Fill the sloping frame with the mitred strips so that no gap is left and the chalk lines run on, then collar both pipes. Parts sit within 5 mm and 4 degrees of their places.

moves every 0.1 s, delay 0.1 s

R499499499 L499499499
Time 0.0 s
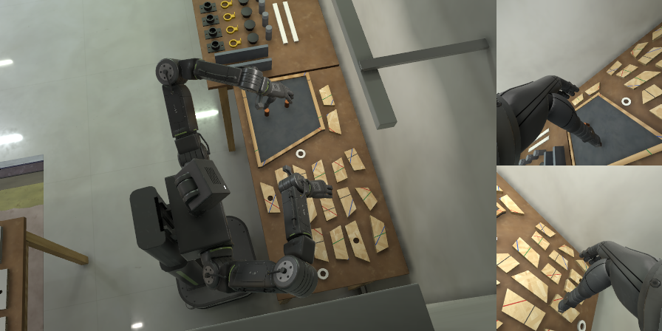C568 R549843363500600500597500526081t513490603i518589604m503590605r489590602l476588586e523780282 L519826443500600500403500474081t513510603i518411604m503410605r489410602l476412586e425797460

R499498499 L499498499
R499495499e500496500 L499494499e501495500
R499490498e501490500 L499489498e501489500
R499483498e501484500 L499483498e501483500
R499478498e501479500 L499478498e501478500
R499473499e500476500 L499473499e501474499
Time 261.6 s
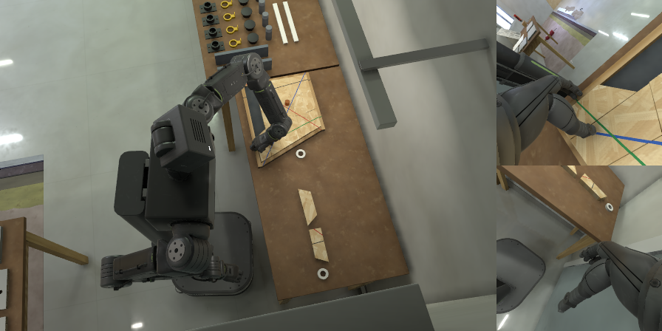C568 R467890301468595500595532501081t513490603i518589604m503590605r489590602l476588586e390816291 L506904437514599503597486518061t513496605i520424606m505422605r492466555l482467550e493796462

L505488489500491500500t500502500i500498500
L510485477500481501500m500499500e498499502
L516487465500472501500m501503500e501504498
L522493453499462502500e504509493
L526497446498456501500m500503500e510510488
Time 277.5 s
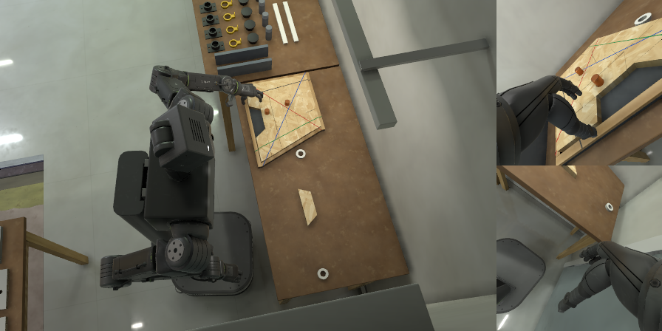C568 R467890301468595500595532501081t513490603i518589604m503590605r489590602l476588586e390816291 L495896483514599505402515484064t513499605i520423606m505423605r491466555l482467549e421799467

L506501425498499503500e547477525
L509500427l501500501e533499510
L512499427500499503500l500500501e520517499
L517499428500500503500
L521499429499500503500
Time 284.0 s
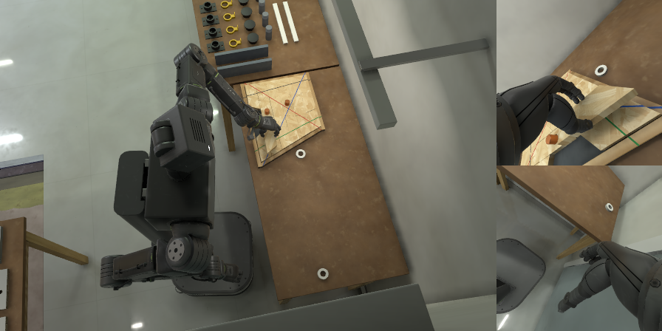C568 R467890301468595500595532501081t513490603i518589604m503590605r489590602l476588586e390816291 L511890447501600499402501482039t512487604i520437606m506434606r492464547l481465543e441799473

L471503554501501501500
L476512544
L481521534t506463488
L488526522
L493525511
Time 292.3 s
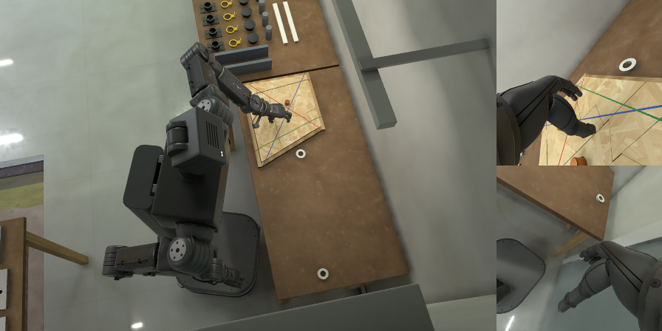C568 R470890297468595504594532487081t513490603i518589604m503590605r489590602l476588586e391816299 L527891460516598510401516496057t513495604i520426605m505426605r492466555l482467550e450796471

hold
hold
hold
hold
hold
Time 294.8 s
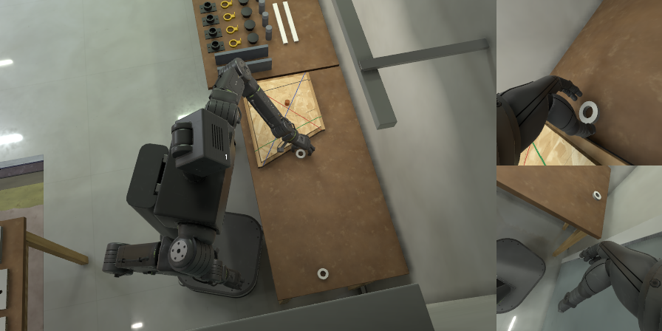C568 R469890297468595505593532484081t513490603i518589604m503590605r489590602l476588586e392816301 L547906430501600500401501516056t513495604i520426605m505426605r492467555l482467550e480810465

L499511498t500495500i500505500m500505500
L499510499t500495500i500505500m500505500
Lt499495500i500505500m500505500
L500502499500500500500i500505500m500505500
L500500499t500496500i500505500m500505500
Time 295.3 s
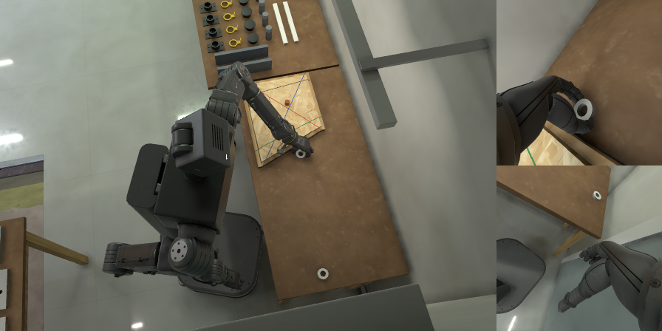C568 R469890297468595505593532484081t513490603i518589604m503590605r489590602l476588586e392816301 L547910429500600500401500516040t513487604i520434605m505434605r492467555l482467550e480813463

Lt500496500i500505500m500505500
Lt500501500i500505500m501500500
Lt500495499i500502499m500502499
Lt501482496i499507498m500508497r500499498l500500498
Lt503471492i499511497m499513496r500500497
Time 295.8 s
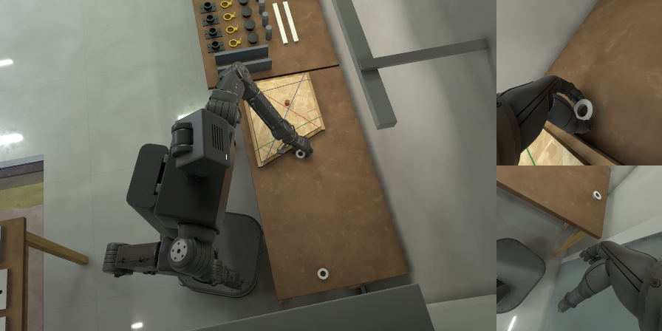C568 R469890297468595505593532484081t513490603i518589604m503590605r489590602l476588586e392816301 L547910429500600500401500516037t512487604i520439605m505437605r492466555l482467550e480813463

Lt502478495i499510498m500510497l501500498
Lt502478495i499512498m500511497r500500498l501500498
Lt502477495r500500498e492506497
Lt502476494m500512497r500500498l500500498e482513493
Li498512497r500500498l500500498e474519489
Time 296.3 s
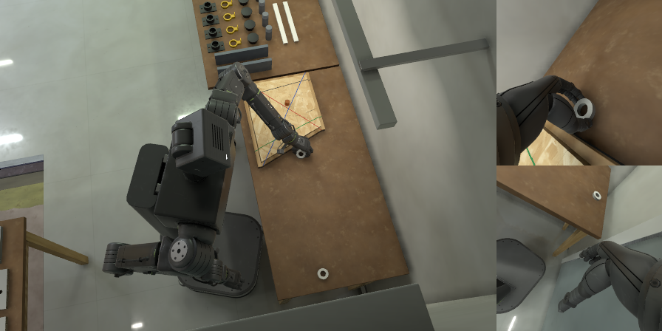C568 R469890297468595505593532484081t513490603i518589604m503590605r489590602l476588586e392816301 L547910429500600500401500516034t513484604i520439605m505438605r492466551l483467547e479814463

Lt502476493i498513497r500500498e471522485
L500499499t502475493m500513496r500500498l500500498e470524481
Lt503473492i499514496r500499498e470526476
Lt503470491i498516496m500515495l500499498e470528471
L500500500t503470490e471530465
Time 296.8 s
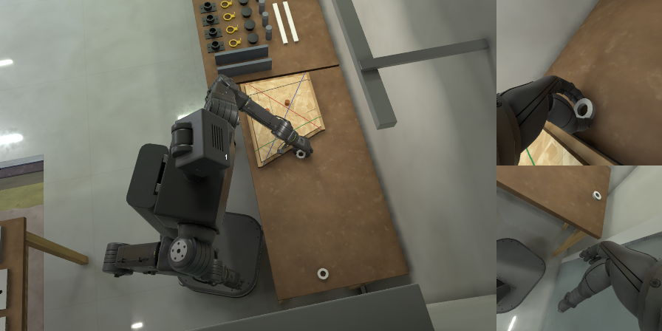C568 R469890297468595505593532484081t513490603i518589604m503590605r489590602l476588586e392816301 L547909429499600499401499516033t513484604i520439605m505438605r492466548l482467544e468823456

Lr499499499e473531458
L500500500l500499499e476532451
Le481532444
L497492500e482524452
L490477502e478509473
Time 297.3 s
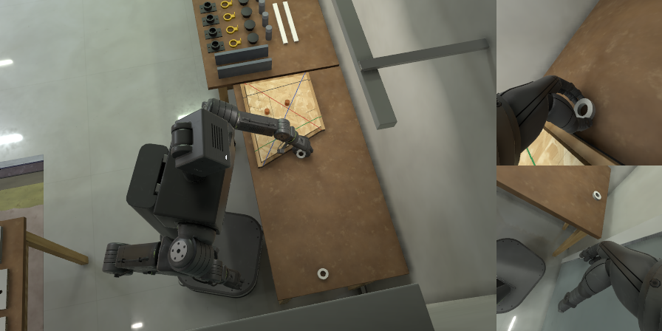C568 R469890297468595505593532484081t513490603i518589604m503590605r489590602l476588586e392815301 L547909429499600499401499516033t513484604i520439605m505438605r491465547l482465543e457836438

L481463507e471494496
L472456512
L467460519
L465470525
L469482533
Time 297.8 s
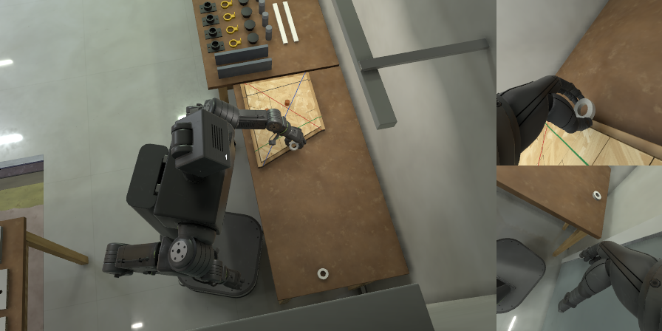C568 R469890297468595505593532484081t513490603i518589604m503590605r489590602l476588586e392816301 L537894434500600500401500516033t513484604i520439605m505438605r491465547l482465543e444834434

L475492539
L482497546
L489500552e500476528
L497500559e510480528
L504500565e519489523
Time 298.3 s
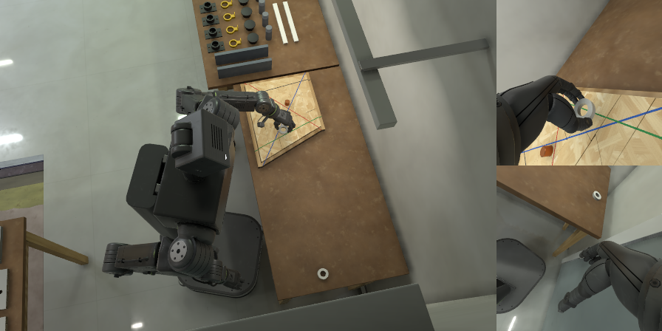C568 R469890297468595505593532484081t513490603i518589604m503590605r489590602l476588586e392816301 L527891453500600499401500516033t513484604i520439605m505438605r491465547l482465543e437822445

L511499568e527495521
L516499568
L518501561
L517505551
L513510536
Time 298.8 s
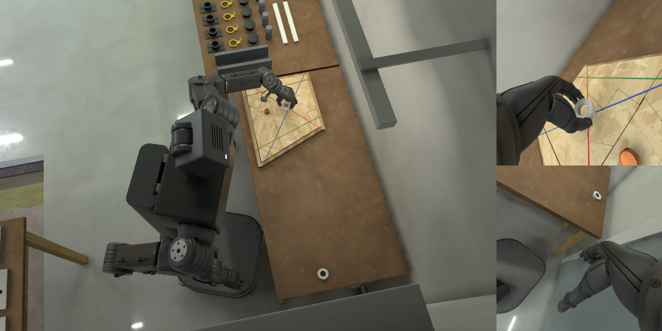C568 R469890297468595505593532484081t513490603i518589604m503590605r489590602l476588586e392816301 L532892482500600499401500516033t513484604i520439605m505438605r491465547l482465543e448819455

L509512521
L505510509
hold
hold
hold
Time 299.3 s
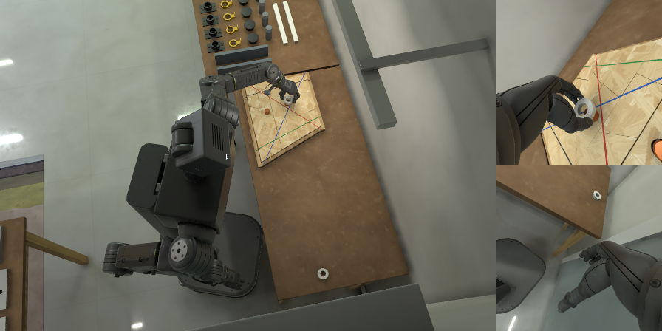C568 R469890297468595505593532484081t513490603i518589604m503590605r489590602l476588586e392816301 L535896490500600499401500516033t513484604i520439605m505438605r491465547l482465543e459821456

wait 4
L499500499
L497501500
L497501500
L498502500
L499503499
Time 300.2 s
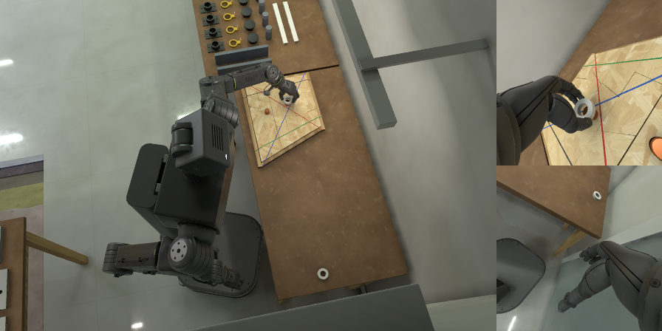C568 R469890297468595505593532484081t513490603i518589604m503590605r489590602l476588586e392816301 L534896490500600499401500516033t513484604i520439605m505438605r491465547l482465543e458822456

L500504499
L500505499
L501506499
L501506499
L500506499
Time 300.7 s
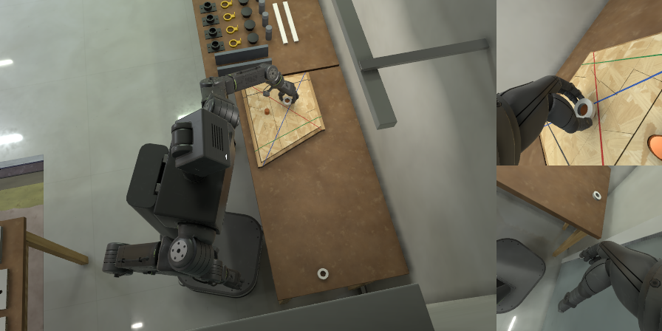C568 R469890297468595505593532484081t513490603i518589604m503590605r489590602l476588586e392816301 L534898490500600499401500516033t513484604i520439605m505438605r491465547l482465543e460823455

L500506499
L500506499500500499500
L500506499
L500507499
L500506499
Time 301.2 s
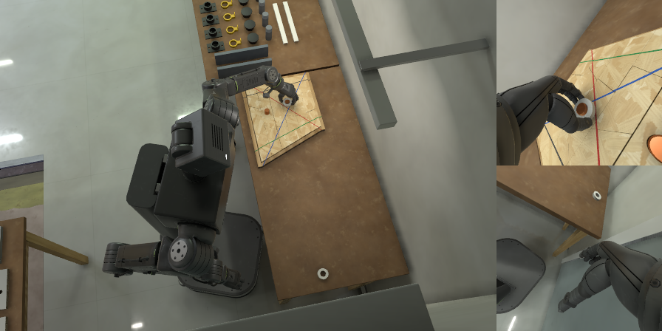C568 R469890297468595505593532484081t513490603i518589604m503590605r489590602l476588586e392816301 L534901490500600499401500516033t513484604i520439605m505438605r491465547l482465543e461824454

hold
L500501499
hold
hold
Lt501483496i499509498m500508498r500499500
L500500499t500498500i500501500m500501500r500499500
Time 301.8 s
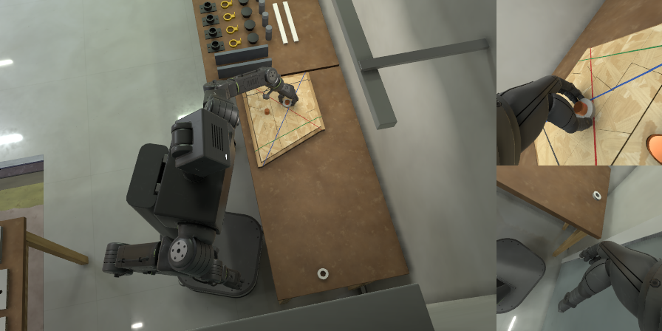C568 R469890297468595505593532484081t513490603i518589604m503590605r489590602l476588586e392816301 L534903490500600499401501516033t513484604i520439605m505438605r491465547l482465543e462825454

Lt500501500i500499500m500499500r500501500
Lt500501500i500498500m500499500r500501500
Lt500501500i500498500m500498500
Lt500502500i500497500m500498500
Lt500507500i500493500m500492500r500500502l500501502
Li500493500r500501505l500501504
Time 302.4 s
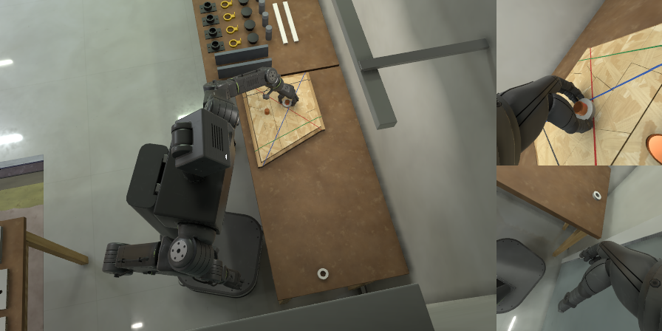C568 R469890297468595505593532484081t513490603i518589604m503590605r489590602l476588586e392816301 L534903490500600499401501516039t512487605i520436605m505435606r491465547l482465543e462825453

Lr500501504
Lt500501500
Lr500500502l501501503
L501498498t500502500i500497500m500498500l501501503
L502492490500501501500r500500502
L503486479500502502500i500498500r500500502
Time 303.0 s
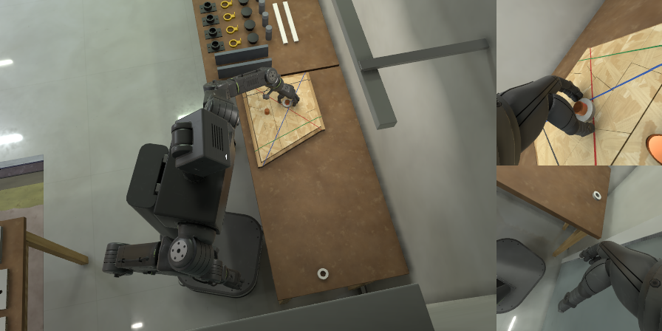C568 R469890297468595505593532484081t513490603i518589604m503590605r489590602l476588586e392816301 L534903490500600499401501516054t512494605i520428606m505427606r492466553l482467549e462825454

L505486461501504503500l500500501
L507490445501506504500r500500502
L510495431501507505500r500500501
L511498423501508506500
L512499419501509506500
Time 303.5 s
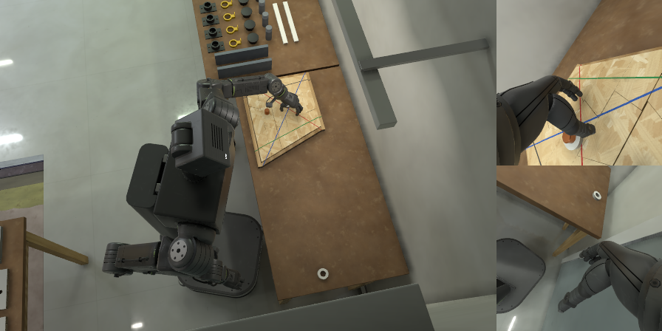C568 R469890297468595505593532484081t513490603i518589604m503590605r489590602l476588586e392816301 L536899473495600501403495522056t512495605i520426606m505427605r492466555l482467550e455823454

L512499418501509505500
L512499417501509504500
L512499417501508504500
L512499417501508504500
L512499417501509503500
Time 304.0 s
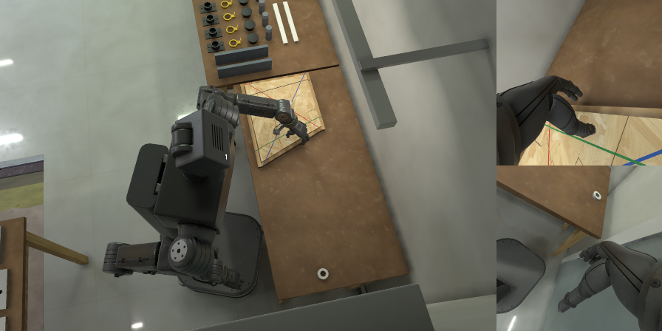C568 R469890297468595505593532484081t513490603i518589604m503590605r489590602l476588586e392816301 L541899438488599505407487534056t512495605i520426606m505427605r492466555l482467550e456828448

L512499418500509502500e519526465
L512499418500509502500
L511499418500508501500
L511500418500509500500
L511499418499509499500
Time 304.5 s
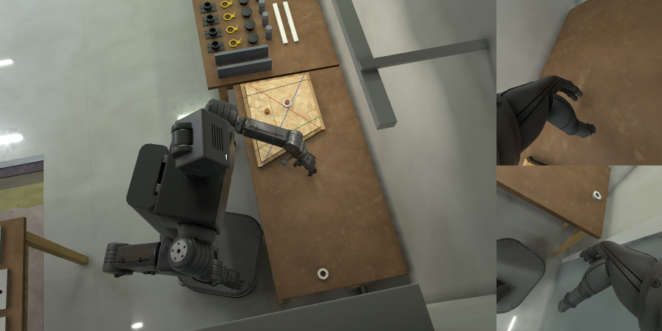C568 R469890297468595505593532484081t513490603i518589604m503590605r489590602l476588586e392815301 L547899403484598508413483546056t512495605i520426606m505427605r492466555l482467550e465840434

L511499418499509499500
L510499418499508499500
L511499418498508498500e529509459
L510499418497509497500e536503469
L510499419497509496500e546497478
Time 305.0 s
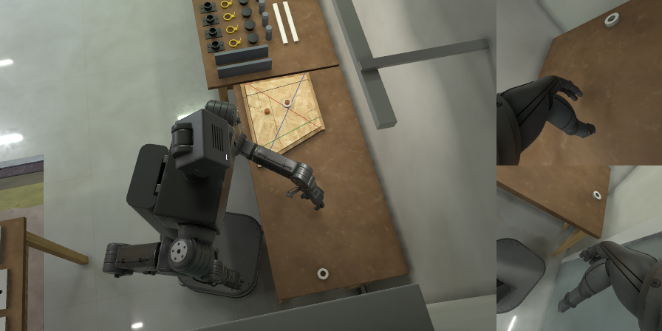C568 R469890296468595505593532484081t513490603i518589604m503590605r489590602l476588586e392816301 L553898363487599509420485558056t512495605i520426606m505427605r492466555l482467550e479847412

L510500420496509496500e552492480
L510501422496508496500e550490472
L510500422495508496500e540490459
L509500422495508496500
L508499426495508496500
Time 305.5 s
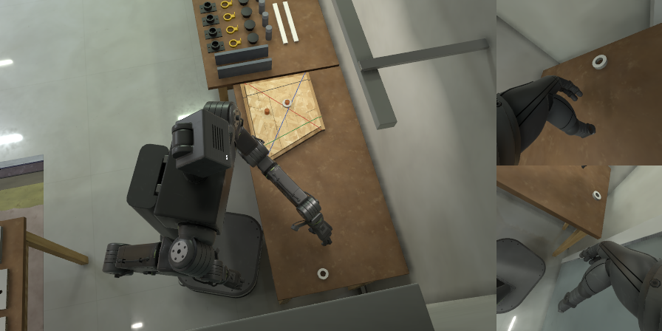C568 R470890296468595505593532484081t513490603i518589604m503590605r489590602l476588586e392815301 L558898328495600506428492569056t512495605i520426606m505427605r492466555l482467550e499843397

L507500433495507497500e526483452
L506506447496506497500e528480462
L505513461497504498500e526479470
L504519478497503499500e519482477
L502519489498501499500e513487484
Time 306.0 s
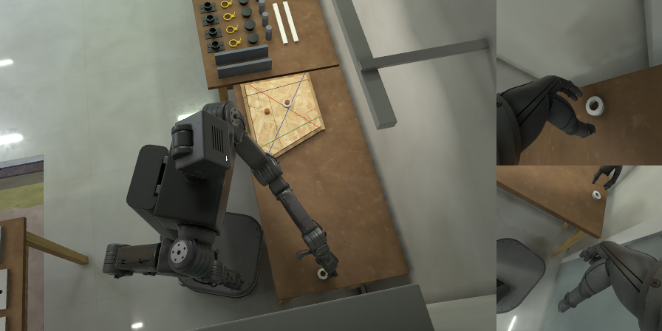C568 R469890296468595505593532484081t513490603i518589604m503590605r489590602l476588586e392816301 L561900303499600502434498575056t512495605i520426606m505427605r492466555l482467550e508836381

L501513497
hold
hold
L499500501
hold
L499501501t500497500i500502500m500503500
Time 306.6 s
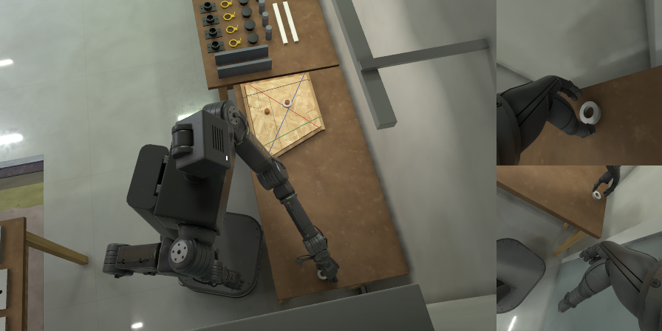C568 R469890296468595505593532484081t513490603i518589604m503590605r489590602l476588586e392816301 L562905300500600500435500576056t512495605i520426606m505427605r492466555l482467550e511833377

L498505500t500495500i500504500m500505500
L498510500i500504500m500505500
L498511500t500496500i500504500m500505500e503495494
L499509501499500500500t500496500i500505500m500505500e505495495
L499505501t500496500i500505500m500505500
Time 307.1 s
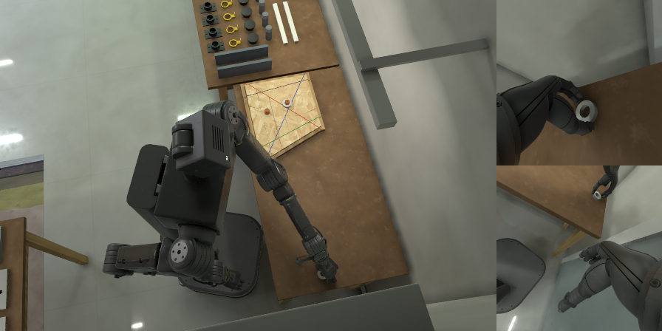C568 R469890296468595505593532484081t513490603i518589604m503590605r489590602l476588586e392816301 L562909300500600500435500576046t513490605i520431606m505433606r492466555l482467550e512832375

L500502502t500496500i500505500m500505500
Lt500496500i500505500m500505500
Lt500496500i500505500m500506500
Lt500501500i500506500m500500499
Li500506500
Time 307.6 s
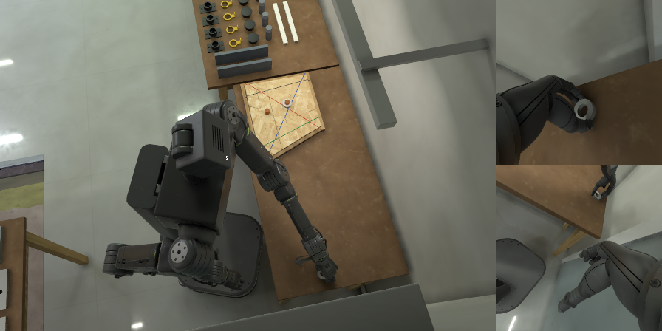C568 R469890296468595505593532484081t513490603i518589604m503590605r489590602l476588586e392815301 L562909300500600499435501576037t513487605i520438606m505437606r492466555l482467550e512831375

Lt500492499i500503499m500505499
Lt502478496i499507498m500511498r500500498l500500498
Lt502473494i499509497m500512497l501500498
Lt502476494r500500497
Lt502475494i498512497m500512496l501499498
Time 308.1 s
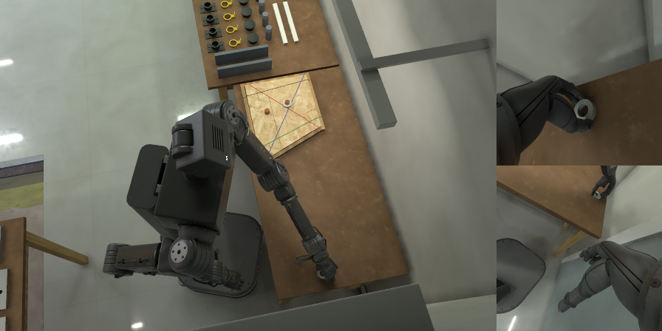C568 R469890296468595505593532484081t513490603i518589604m503590605r489590602l476588586e392815301 L562910300500600499435500576033t513485604i521440605m505439605r492466553l483467548e512831375

L499500501r500500498
Li498513497m500513496r500500498l500500498
Lt503474493r500500498l500500498
Lm500513495r500500498
Lt503473492m500514495r500500498l500500498
Lt503472492i498514496r500500498
L499500501r500499498l500499498
L502492505t503470491i498515496m499515495
L505477511t503469490m499516494e513501527
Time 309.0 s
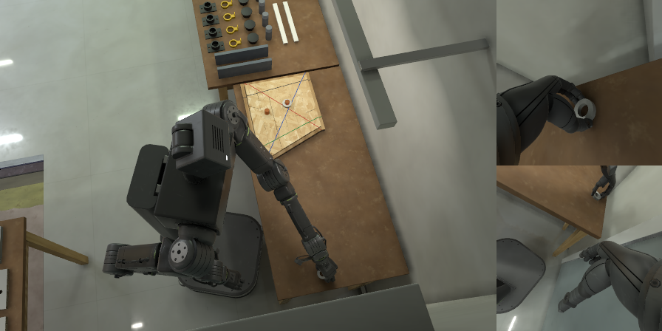C568 R469890296468595505593532484081t513490603i518589604m503590605r489590602l476588586e392815301 L562910300500600499435500576033t513485605i520440605m505440605r492466548l482466544e512831375

L510463522t504468489i498516495r500499499l500499499e519500544
L515456534e521498554
L519460546
L521469554
L520481559
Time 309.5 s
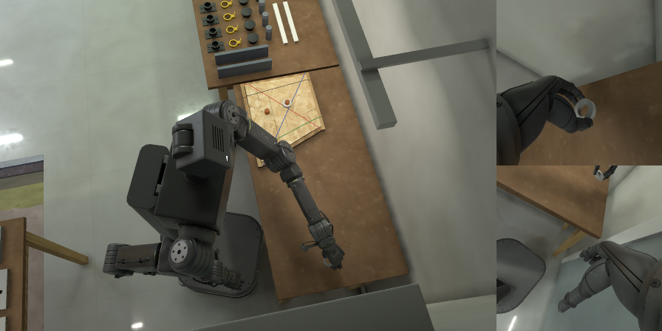C568 R470890296468595505593532484081t513490603i518589604m503590605r489590602l476588586e392816301 L568895313500600499435501576032t513485605i521440605m505440605r492465547l482465542e518831393

L518491561
L516497562
L512499562
L509499563
L505499563
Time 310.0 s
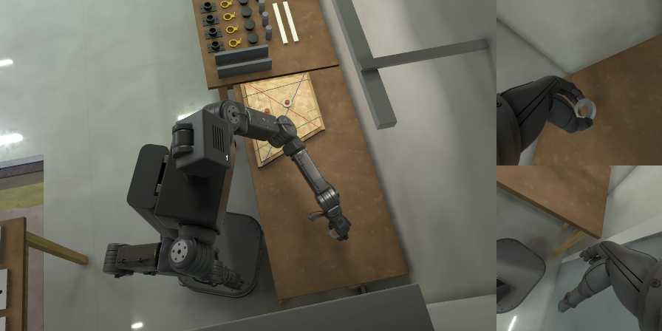C568 R470890296468595505593532484081t513490603i518589604m503590605r489590602l476588586e392815301 L575891339500600499435501576032t513485605i521440605m505440605r492465547l482465542e520828416

L502500564
L498500564
L495500565
L492499565
L489500565t502469489r499499500
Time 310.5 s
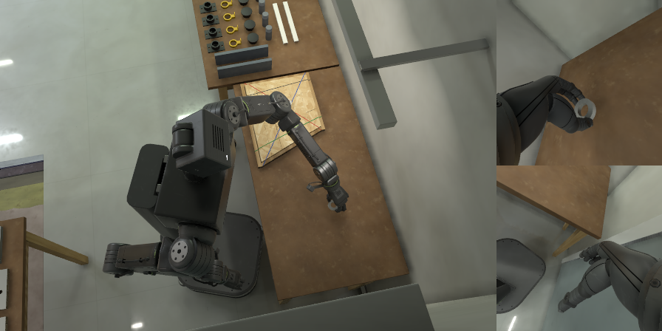C568 R470890297468595505593532484081t513490603i518589604m503590605r489590602l476588586e392816301 L575891368500600499435501576032t513485604i521440605m505440605r492465547l482465542e515822437

L485500565
L482500566
L478500567
L475500567
L472499567
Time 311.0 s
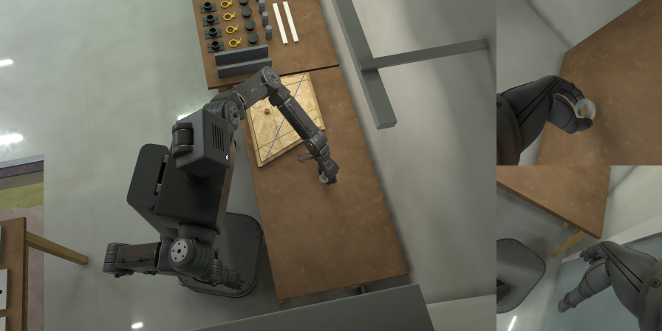C568 R470890297468595505593532484081t513490603i518589604m503590605r489590602l476588586e392816301 L567892397500600499435501576032t513485604i521440605m505440605r491464547l482465542e506811455

L469500568
L466499569
L461500569501500501500
L458500570
L456500569
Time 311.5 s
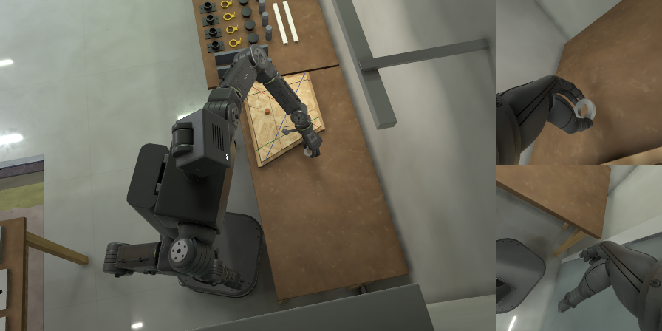C568 R469890297468595505593532484081t513490603i518589604m503590605r489590602l476588586e392816301 L550892430500600499435500576032t513485604i521440605m505440605r491464547l482465542e491794470

L455499567
L456499561
L460500552
L465500544
L467500541e468502503
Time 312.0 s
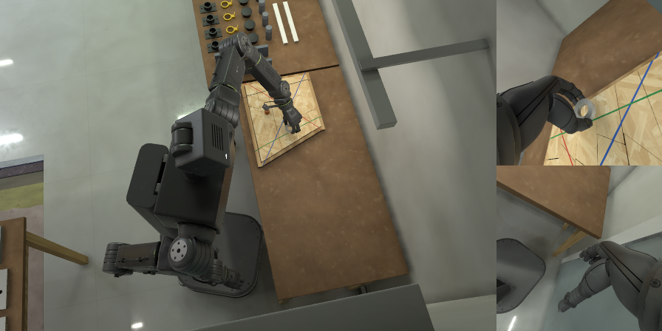C568 R469890297468595505593532484081t513490603i518589604m503590605r489590602l476588586e392816301 L533892454500600499435501576032t513485604i521440605m505440605r491464547l482465542e482786474

L463500544e461508501
L457500550e452514497
L457502549m500517493e455520494
L462507541e462525490
L474511527e477526490
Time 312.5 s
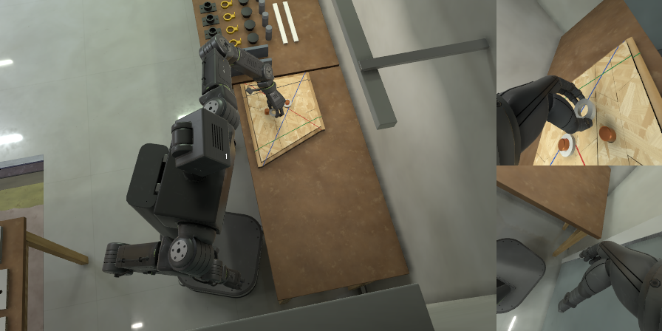C568 R469890297468595505593532484081t513490603i518589604m503590605r489590602l476588586e392816301 L515892476500600499435501576032t513485604i521440605m505440605r491464547l482465542e461792473

L486513514e488523491
L495510505
L499506500
hold
hold
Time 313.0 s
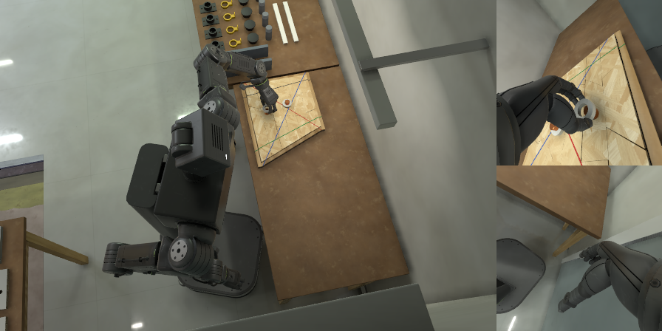C568 R469890297468595505593532484081t513490603i518589604m503590605r489590602l476588586e392816301 L511896480500600499435500576032t513485604i521440605m505440605r491464547l482465542e458798470

L500499499
hold
hold
hold
L501499498
hold
L501499498
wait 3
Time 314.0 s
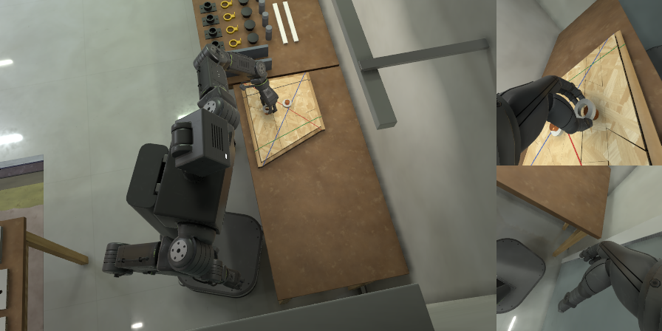C568 R469890297468595505593532484081t513490603i518589604m503590605r489590602l476588586e392816301 L511896479500600499435500576032t513485604i521440605m505440605r491464547l482465542e458798471

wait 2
L500499498
L499498497t504468490i497517495
L499499497e495503498
L499500498e495506497
L500502498e496508496
L500504499
L500506499
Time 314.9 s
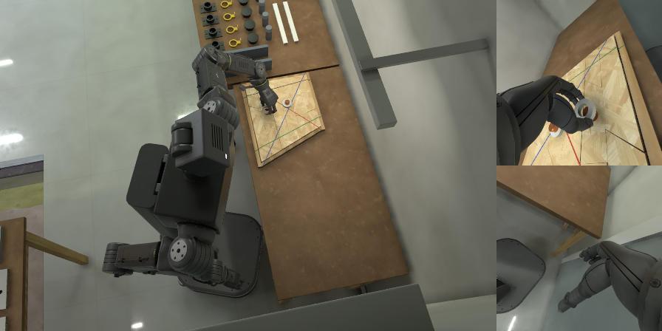C568 R469890297468595505593532484081t513490603i518589604m503590605r489590602l476588586e392815301 L511896479500600499435500576033t513485604i520440605m505440605r491464547l482465542e457799469

L501506499
L501506499
L501506499
L500507499
L500507499
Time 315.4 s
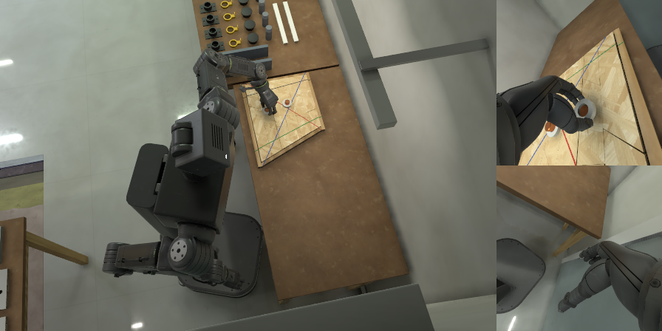C568 R469890297468595505593532484081t513490603i518589604m503590605r489590602l476588586e392815301 L511899479500600499435500576033t513485604i520440605m505440605r491464547l482465542e457802469

L499506499
L500506499
L500505499
hold
Lt502468490i498516496
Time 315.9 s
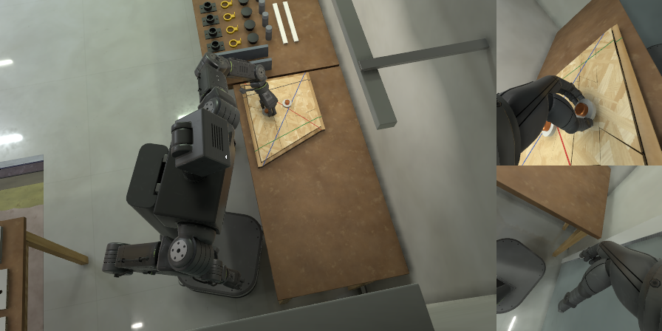C568 R469890297468595505593532484081t513490603i518589604m503590605r489590602l476588586e392815301 L511902479500600499435500576033t513485604i520440605m505440605r491464547l482465542e458805467

hold
hold
L500500499t501481496i499509498m500510497
L500501499t500498500i500501500m500501500
Lt500501500i500499500m500499500
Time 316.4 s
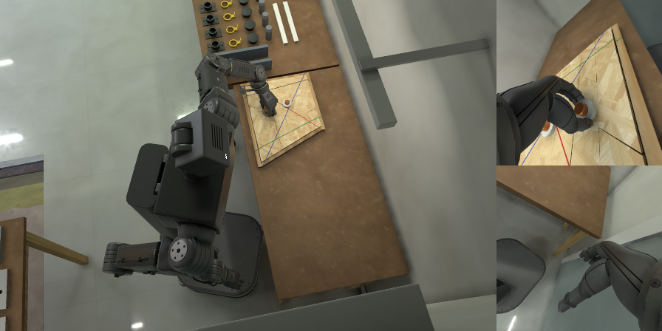C568 R469890297468595505593532484081t513490603i518589604m503590605r489590602l476588586e392815301 L511902479500600499435500576033t513486604i520440606m505440605r491464547l482465542e458805467

Lt500501500i500498500m500498500
Lt501501500i500498500m500498500
Lt501502500i500497500m500498500
Lt500506500i500493500m500493500r500501502l500501501
Li500492500m500491500r500501503l500502504
